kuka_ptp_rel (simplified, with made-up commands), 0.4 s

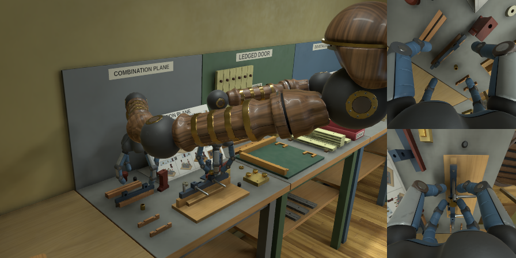R joints 12 75 -92 78 76 -84 -75, 713 74 109, -1 1 -100, -79 61 1, 42, tips 0 -30 179, 30 1 179, 2 31 179, -32 2 179. L joints 40 71 -81 64 69 -89 121, 834 354 114, 0 0 -100, 13 -99 0, 129, tips 0 75 179, 74 0 179, 0 -74 179, -74 0 179. Torso joints 395. Base. Camera -265 895 728, 76 -55 -33, -58 -81 1

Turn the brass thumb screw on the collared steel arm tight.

R: PTP_REL {A1 -5.34, A2 0.29, A3 1.01, A4 -6.97, A5 0.74, A6 0.61, A7 -1.74}
R: GRIP(41.5)
R: SET_middle({middle_x 0.6, middle_y -1.1, middle_z 0.7})
R: SET_ring({ring_x -0.5, ring_y -1.8, ring_z -0.3})
L: PTP_REL {A1 -0.06, A2 -0.05, A3 -0.01, A4 -0.22, A5 -0.01, A6 0.10, A7 -0.14}
L: GRIP(129.0)
SET_base({forward -0.1, left -0.6, turn_left -0.01})
